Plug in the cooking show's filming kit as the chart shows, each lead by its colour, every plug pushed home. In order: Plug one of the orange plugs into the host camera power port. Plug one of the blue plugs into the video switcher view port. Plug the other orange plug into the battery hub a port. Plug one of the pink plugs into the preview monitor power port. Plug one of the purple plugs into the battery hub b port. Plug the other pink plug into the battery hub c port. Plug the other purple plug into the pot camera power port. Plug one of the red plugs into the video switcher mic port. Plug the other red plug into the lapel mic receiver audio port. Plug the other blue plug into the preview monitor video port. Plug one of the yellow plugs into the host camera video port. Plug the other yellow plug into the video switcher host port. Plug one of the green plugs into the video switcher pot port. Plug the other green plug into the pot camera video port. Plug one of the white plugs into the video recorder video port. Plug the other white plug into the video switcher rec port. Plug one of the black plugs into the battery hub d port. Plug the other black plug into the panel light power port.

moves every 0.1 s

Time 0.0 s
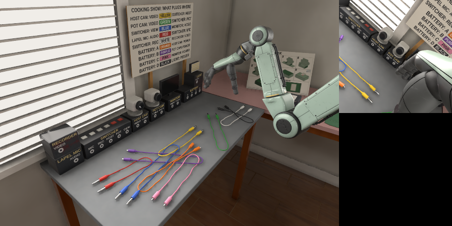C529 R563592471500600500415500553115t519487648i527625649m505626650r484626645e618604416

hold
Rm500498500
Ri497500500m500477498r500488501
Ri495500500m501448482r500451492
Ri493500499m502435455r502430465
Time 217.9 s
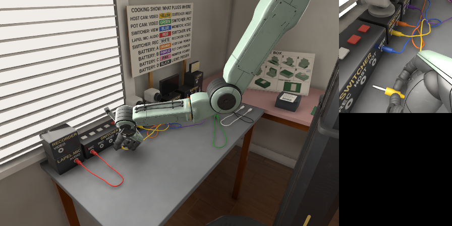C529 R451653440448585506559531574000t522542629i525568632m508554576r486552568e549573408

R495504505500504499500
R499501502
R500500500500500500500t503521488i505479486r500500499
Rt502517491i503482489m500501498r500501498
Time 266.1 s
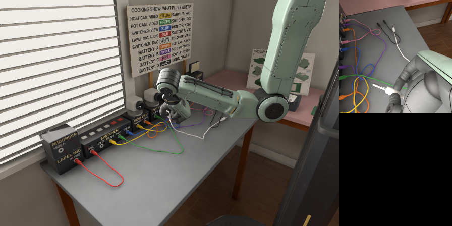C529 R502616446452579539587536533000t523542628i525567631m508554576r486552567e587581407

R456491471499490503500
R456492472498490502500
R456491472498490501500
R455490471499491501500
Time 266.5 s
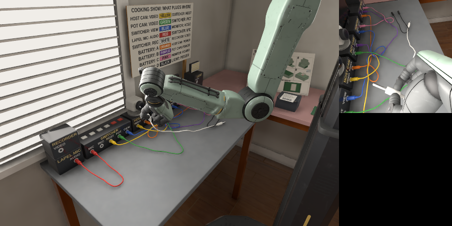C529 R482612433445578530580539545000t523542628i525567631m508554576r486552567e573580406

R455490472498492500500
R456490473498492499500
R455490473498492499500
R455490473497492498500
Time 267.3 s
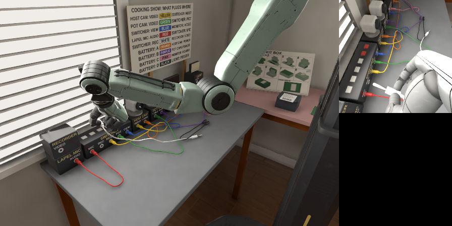C529 R442603408444582513569538562000t523542628i525567631m508554576r486552567e537566396

R453490479497491500500
R455491483497492501500
R459492487497493501500
R468493492498494501500
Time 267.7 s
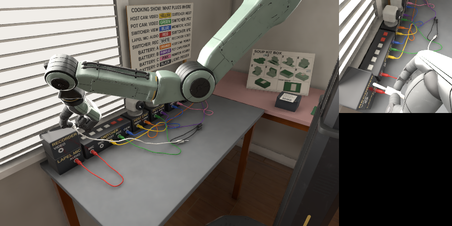C529 R422600400443582503561540568000t523542628i525567631m508554576r486552567e521554392

R478495496499495500500
R488498499
R495499500
Rt502520489i504481487
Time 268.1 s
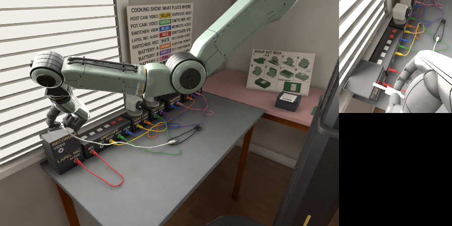C529 R415598398443582500558540571000t523542628i525567631m508554576r486552567e516549391

Rt502516492i503485490m500501498r500501499
Rt501512495i502488493
Rt501510496i501490494
hold
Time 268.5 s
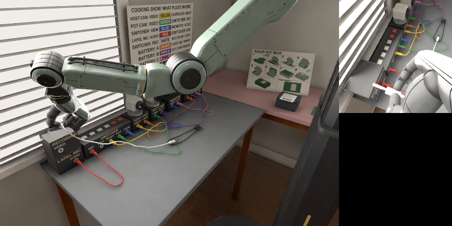C529 R415598398443582500558541570000t523542629i524567631m508555574r486553566e516549392

Rm500500501r500500501
hold
R500501500
R500505500e501507500
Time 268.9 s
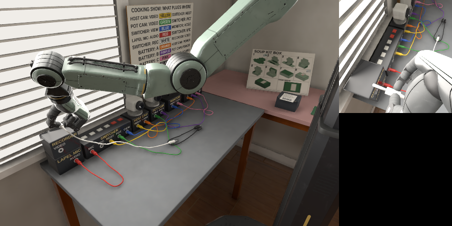C529 R415599399443582500558540570000t523542629i525567631m508555575r486553567e516549392

R500512500e501515500
R501518500e501520500
R500523500e501521500
R500527500e501522500
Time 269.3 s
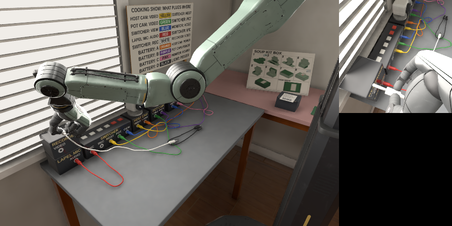C529 R415607398443582500558540570000t523542629i525567631m508555575r486553567e516557392

R500526500e501522500
R500521500e501522500
R500520500e501522500
R500520500e501522500
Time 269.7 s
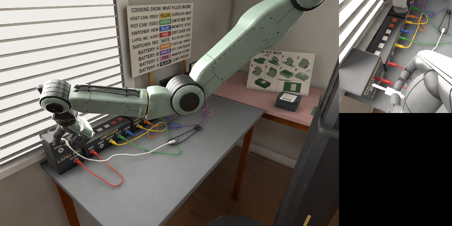C529 R415617398443582500558541570000t523542629i525567631m508555575r486553567e516567392

R500521500e501522500
R500522500e501522500
R500522500e501522500
R500521500e501522500
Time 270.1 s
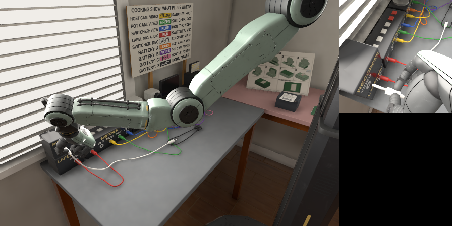C529 R415627398443582500558541570000t523542629i525567631m508555575r486553567e516577392

R500518500e500522500
R500513500e500520500
R500506500
hold
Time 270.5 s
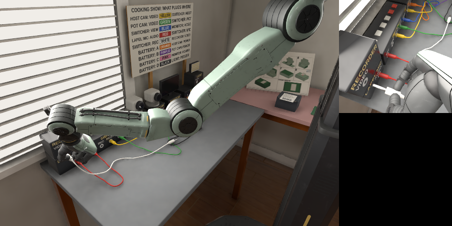C529 R415633398443582500558541570000t523542629i525567631m508555575r486553567e516584392

hold
hold
hold
R497501505496498496500
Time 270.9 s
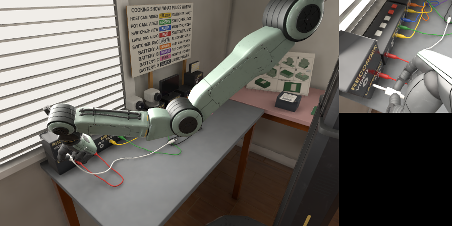C529 R415633398444583499558541570000t523542629i525567631m508555575r486553567e516584391

R494501508493497493500
R493500508495498495500t502512495i502489494r500499500
R494499506t502510495i502490494
R496499505
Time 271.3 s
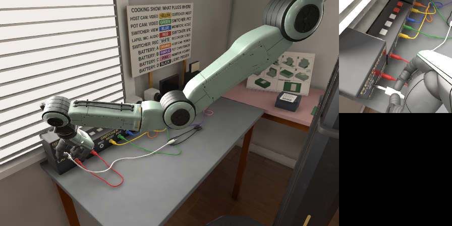C529 R412633402449586493559541570000t523542629i525567631m508555575r486552567e511579394

R496499504
R496500503
R496500503
R497500503
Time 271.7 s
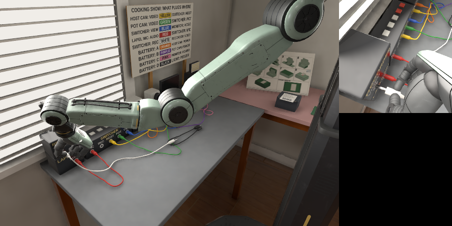C529 R410633403449586493559541570000t523542629i525567631m508555575r486552567e509578395

hold
hold
hold
R499500501502501502500
R497500503503502504500
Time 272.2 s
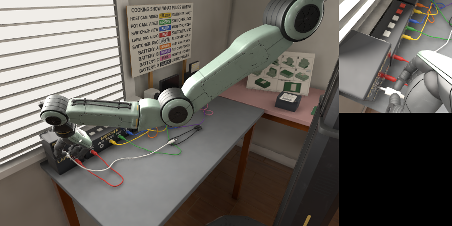C529 R410633403448585494559541570000t523542629i525567631m508555575r486552567e509578395

R496500504504503505500
R495500504504503505500t502513494i502488493m500499501
R494500505t503515492i503486491
R494500505t503517491i503484490
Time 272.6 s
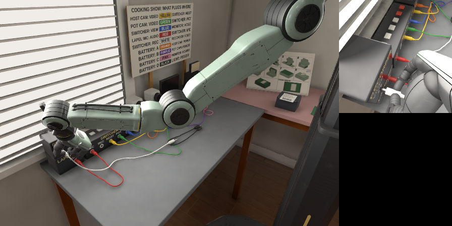C529 R408633405443582500559541570000t523542628i524567631m508554576r486552567e510578394

R494499506t504519490i504482488
R492499507t504521488i504480486
R491499508t504522488i503479485
R491499508t505522488
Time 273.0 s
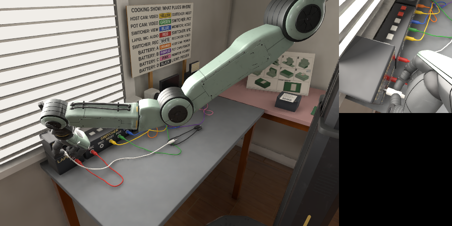C529 R407633406443582500559541570000t522542628i525567631m508554576r486552567e508576395

R492499508
R492498507
R494499506
hold
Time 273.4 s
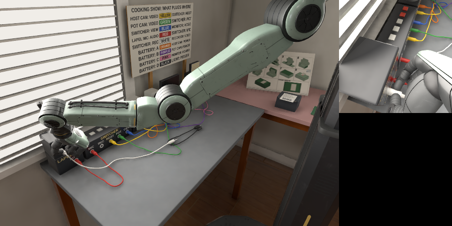C529 R405633407443582500559541570000t522542628i525567631m508554576r486552567e507574395

R496499504
R497500503t503522488
R498500503
hold
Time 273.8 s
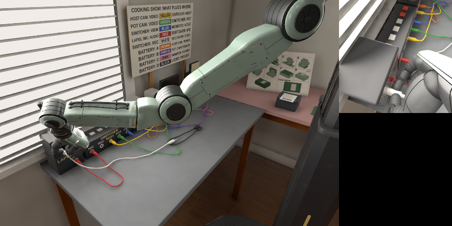C529 R406633407443582500559541570000t522542628i525567631m508554576r486552567e508575395

hold
R498500502t502512494i502488493
R499501501t501500500i500499500
Rt500499500i500501500
R500501501t500499500
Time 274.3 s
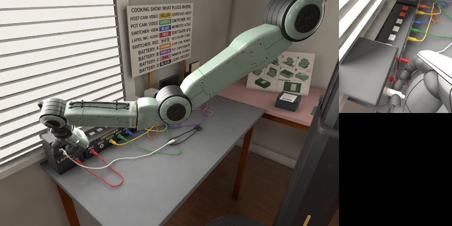C529 R406633407443582500559541570002t521540628i525568631m508554576r486552567e508575395

Rt500499500i500501500
R500500500i500501500
R501494499t500495500i499506500m500500501r500500501
R502487498t501492501i499510499m500499506r500498506
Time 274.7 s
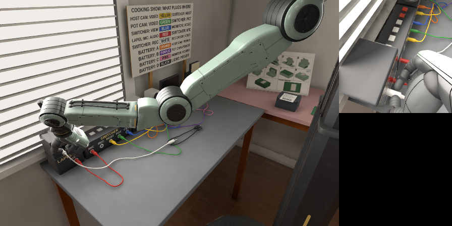C529 R406631407443582500559541570006t521537628i524572631m508554576r486552568e508576395

R506481495t501494500i499507499m500500507r500497508
R509478492t500499500m500500507r500497508
R510482491t500502500m500500507r500499506
R508487493m500499506r500500504
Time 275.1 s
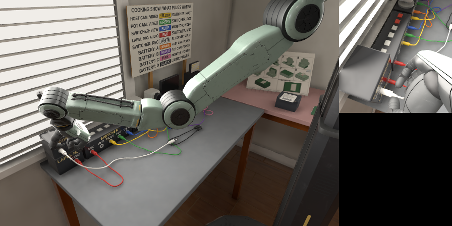C529 R410623403443582500558541570012t522534629i524577630m508553586r486548577e510578394

R504494497r500500503
Rm500500502
Rt500501500
hold
R500499500
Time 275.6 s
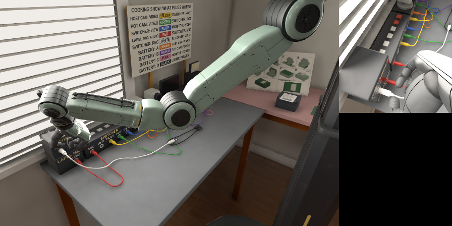C529 R410622403443582500559541570010t522535629i524577630m508553589r486548579e511579393

R500496500e500496500
R500490500e500489500
R500483500e500482500
R501477500e500479500
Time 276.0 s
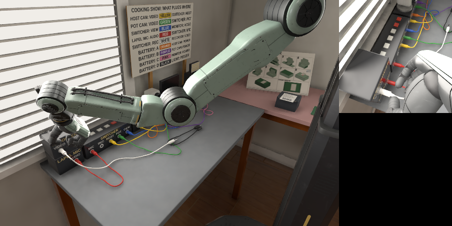C529 R410617403443582500559541570010t522536629i524577630m508553589r486548579e511574393

R501472500e499478500
R500476500e499479500
R500481500e500480500
R500481500e500480500
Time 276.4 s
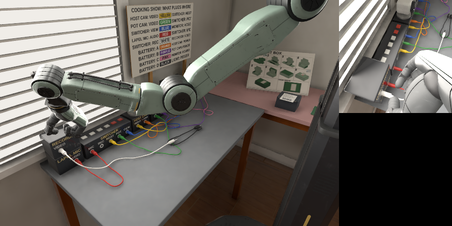C529 R410607403443582500559541570010t522536629i524577630m508553589r486548579e511565393

R500480500e500480500
R500480500e500480500
R500480501e500480500
R500480501e500480500
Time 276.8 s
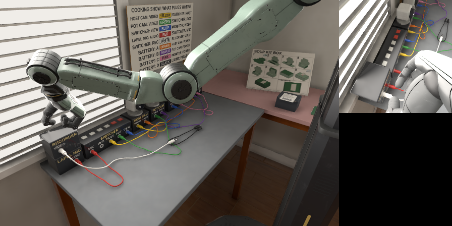C529 R410598403443582500559541570010t522536629i524577630m508553589r486548579e511556393

R500482500e501481500
R500487500e501482500
Re501490500
hold
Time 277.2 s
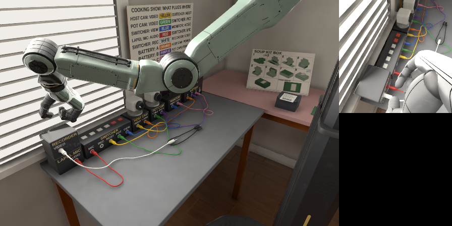C529 R410592403443582500559541570010t522536629i524577630m508553589r486548579e511549393

hold
hold
hold
R506501502501495500500
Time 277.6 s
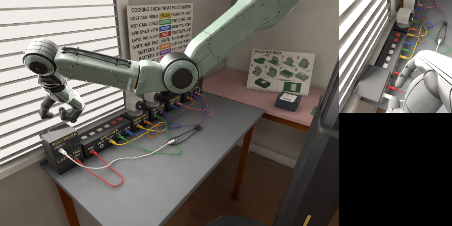C529 R410592403443582500559541570010t522536629i524577630m508553589r486548579e511549393

R511504504501489500500
R514508507501483499500
R516509509502478499500
R519510509503474499500
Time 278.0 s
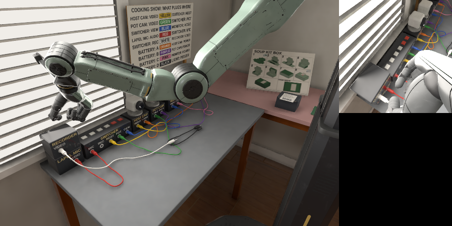C529 R416595405445583487540539583010t522536629i524577630m508553589r486548579e521560397

R520511509503472499500
R520511510503472500500
R519511510503472500500
R519511511503472500500
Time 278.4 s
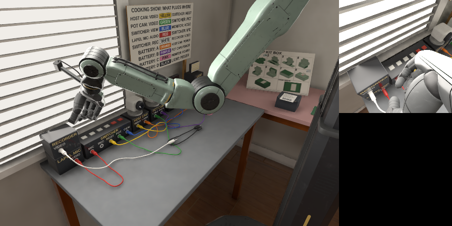C529 R425600409456584469501534594010t522536629i524577630m508553589r486548579e535571403

R519511511503472501500
R518511510503472501500
R518511510503472501500
R518512511503472501500
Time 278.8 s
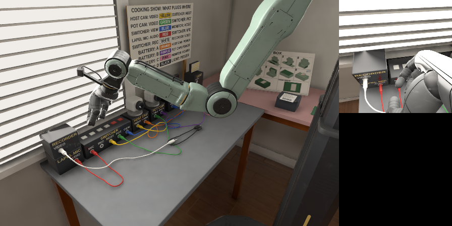C529 R434605413472586457460530587010t522536629i524577630m508553589r486548579e548578409

R518512511502472502500
R518511511502472502500
R518511511502473502500
R517511511502473503500
